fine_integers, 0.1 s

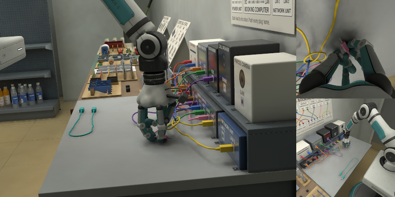R 607 -200 15, 1 0 -100, -98 18 -1, 30, tips 0 28 100, 21 -6 147, 12 16 147, -12 17 147, -21 -7 147. Base. Camera 557 -1286 379, 3 97 -23, 100 -4 -7
60704,-20019,1539,-20093,24116,-106,2969,0,2804,9970,2081,-637,14666,1168,1625,14705,-1168,1682,14697,-2130,-701,14681,0,0,0

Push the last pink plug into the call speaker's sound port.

60730,-19787,1543,-20105,24104,-112,2983,0,2806,9962,2030,-577,14738,1165,1620,14710,-1231,1754,14689,-2110,-681,14707,3,-22,0
